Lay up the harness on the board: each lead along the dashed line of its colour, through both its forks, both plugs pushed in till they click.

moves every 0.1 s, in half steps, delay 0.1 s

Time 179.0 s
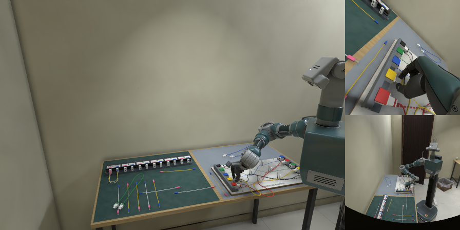C517 R585674514502600509483492598003t515534624i518558626m507545563r490543556l478542551e640618547

R493498495499508501500t508525489i503473486e491490502
Rt508526489i504474487e489486502
R493498498e490482504
R492498497e493486504
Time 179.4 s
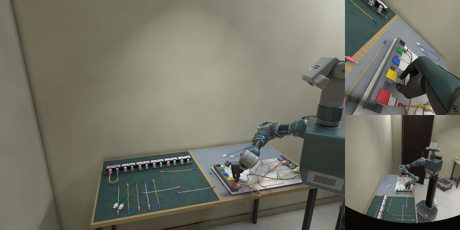C517 R585674514503600508486492599002t515534624i516557625m507545563r490543556l478542551e639616547

Rt507520493i504481492e493484504
R497500497499500501500t503507498i501493498
R503500497497498503500t500499500i498500500
R509500498497496503500t501498500i496501499
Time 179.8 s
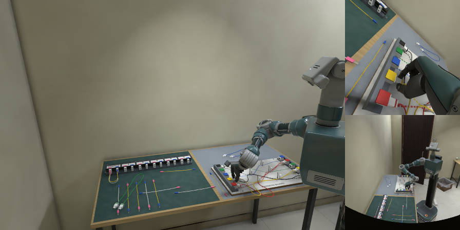C517 R585674514503600507486493599003t514533624i518558626m507545563r490543556l478542551e638614548

R514500501496494501500t501498500i499501499
R524502503491490502500i499501500
R531502505488486505500
R524502503490490504500
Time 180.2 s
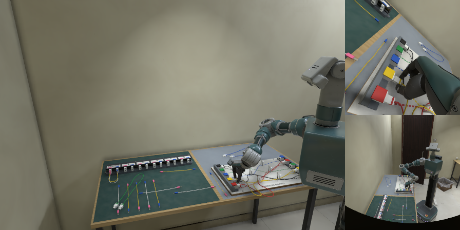C517 R587674514501600504482496598007t515531624i516560625m507545563r490543556l478542551e642613550

Ri500501500m500500502r500499502l500499501
R500500497500498500500t500501500m500500504r500500504l501498505
Rt500502501i501496500m499499511r500498509l501497508
Rt500504501i501494500
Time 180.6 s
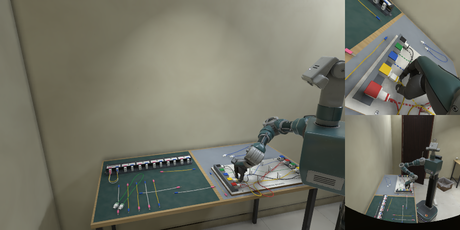C517 R590675515499600500477500597007t515531624i515561626m507545565r490542558l478541553e649611552

Rt500505500i501493500
Rt500506500i501493500
Rt499506499i500495499
Rt499505500i500495499
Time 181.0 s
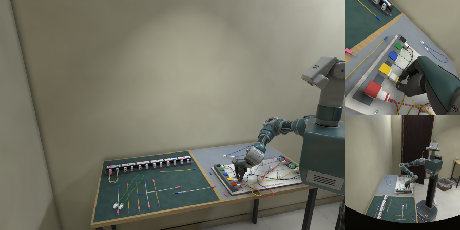C517 R590675515499600500477500597000t515537625i517554626m506544574r490541566l479539559e649611552

Rt500506499i501495498
Rt500507500i500498500
hold
Rt501512495i502486495m500500499r500500499l500501499
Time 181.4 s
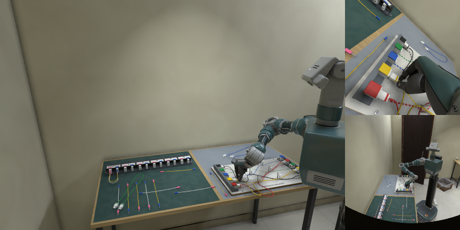C517 R590675515499600500477500597000t515540625i516555626m506544574r490541566l479539559e649611552

Rt503522490i505474489m500500497r500500497l501500498
Rt504529485i507467484l501500497
Rm501500497r500500497l501501497
R497498497i506471485m501500497r500500497l501501497
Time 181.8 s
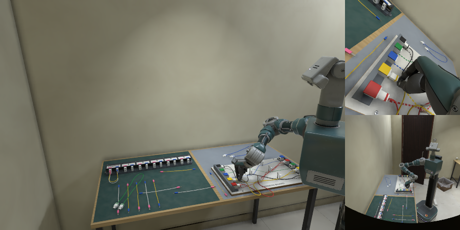C517 R590675515499600500477500597000t516542624i517551625m506544572r490541563l479539557e649611552

Rm500500497
R496498496m500500497r500501497l500500498
R493498495m500500497l500500498
R490498495m500500497r500501497l500500498
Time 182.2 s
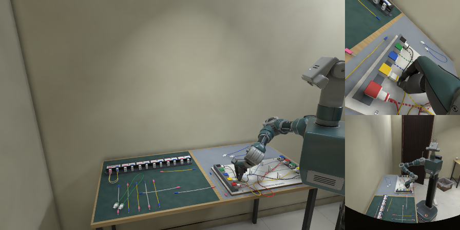C517 R590675515500600500477500597000t516542624i517551626m506544568r490541560l479540554e648611552

R486496494m500500497l500501498
R483496493m500500497r500501498
R482496492m500501498
R481496493r500501499l500501499
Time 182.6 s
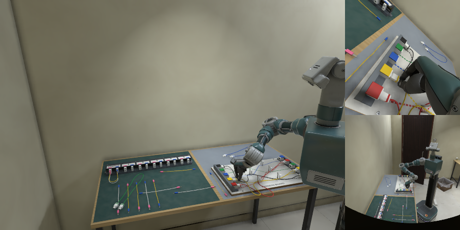C517 R589674515500600500478500597000t514542624i517551625m506544564r490542557l478541552e647611551

R479496492m500501499e486494499
R481496490
hold
hold
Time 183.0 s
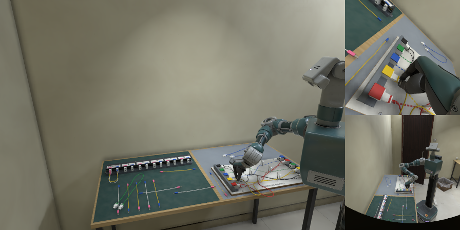C517 R588674514501600500478500597000t513543624i517551626m506545563r490543556l478542551e645611551

hold
R483496493
R481496493
R479496494
Rt505527487
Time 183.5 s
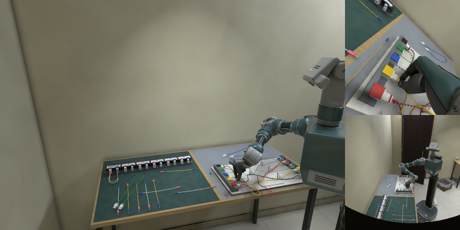C517 R588674514501600500478500597000t513543624i517551626m506545563r490543556l478542551e644611551

R486496496t504517492i504481491m500499503r500499502l500499501
R495498497t502499498i500500498m500498507r500497504l501498505
R500500500t502486500i499514500m500499506r500498508l500499505
R503500500t501485501i498516500m500499508r500499507l501499507
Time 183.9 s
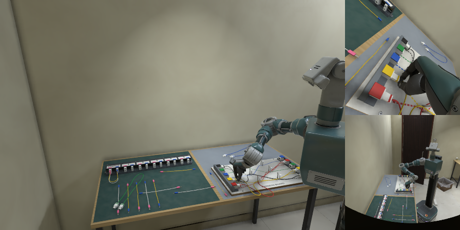C517 R588674514500600500477500597000t514541623i517552625m506543568r490540559l478540554e645611551

Ri498517500m500500505
R503498500i499510500r500500502l501499503
R504488499t500499500i500502500m500501501r500500501
R503474500i500497501
